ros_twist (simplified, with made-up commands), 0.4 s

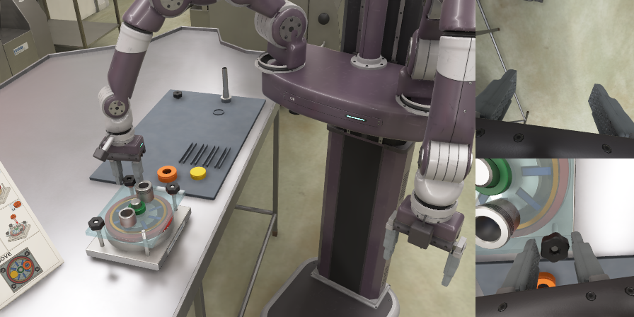R 435 -403 910, 0 -1 -100, 48 -88 1, 43. L 377 311 993, 0 0 -100, 0 100 0, 94. Base. Camera 1026 430 1630, -64 -52 -56, -61 79 -3

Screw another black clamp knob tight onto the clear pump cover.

right_twist: {linear: {x: 0.000, y: 0.000, z: 0.000}, angular: {x: 0.00, y: 0.00, z: 1.95}}
right_gripper: {position: 0.043}
left_twist: {linear: {x: 0.000, y: 0.000, z: 0.000}, angular: {x: 0.00, y: 0.00, z: 0.00}}
left_gripper: {position: 0.094}
cmd_vel: {linear: {x: 0.000, y: 0.000}, angular: {z: 0.000}}
